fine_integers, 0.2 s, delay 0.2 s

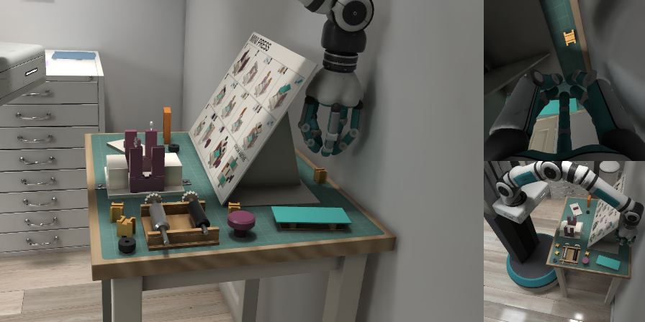R 735 107 105, -2 6 -100, 58 -81 -6, 20, tips 0 -18 147, 17 -6 146, 10 14 147, -10 14 147, -17 -6 146. Base. Camera 584 -826 411, -1 94 -35, 100 3 7
73478,10702,10469,-29281,-9413,46,1976,0,-1824,14672,1712,-563,14650,1039,1416,14681,-1044,1447,14678,-1718,-563,14649,0,0,0

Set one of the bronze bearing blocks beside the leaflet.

73376,11772,10296,-29764,-9865,-59,2013,0,-1832,14696,1742,-579,14665,1050,1445,14695,-1055,1476,14692,-1749,-579,14664,-14,-7,0
